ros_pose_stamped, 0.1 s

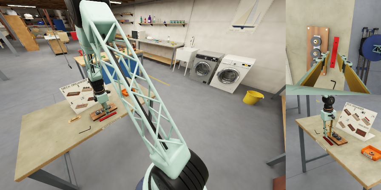R 753 -10 73, 1 0 -100, -100 6 -1, 36. Base. Camera 44 152 769, 59 -53 -61, -67 -74 0
pose: {position: {x: 0.7531, y: -0.0097, z: 0.0728}, orientation: {x: -0.685, y: 0.728, z: -0.005, w: 0.004}}
gripper: {position: 0.0358}
base: {forward: 0.0000, left: 0.0000, turn_left: 0.000}

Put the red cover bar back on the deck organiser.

pose: {position: {x: 0.7474, y: -0.0100, z: 0.0558}, orientation: {x: -0.683, y: 0.730, z: 0.002, w: 0.000}}
base: {forward: -0.0001, left: 0.0001, turn_left: 0.000}
